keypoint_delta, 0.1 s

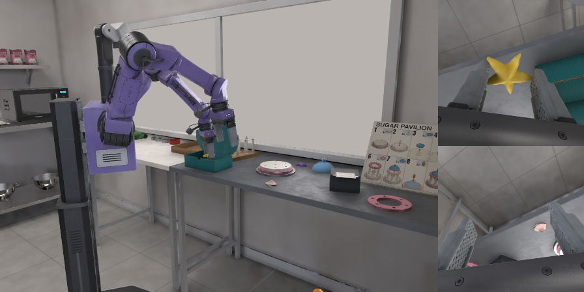R 25 254 1284, 18 98 10, -49 0 87, 94. L -55 384 1616, 10 99 4, -35 0 94, 53. Base. Camera 505, 0 21 98, 100 2 0

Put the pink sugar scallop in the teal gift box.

R500500500499500500499500500 L500500500501500495498500504 B517501572
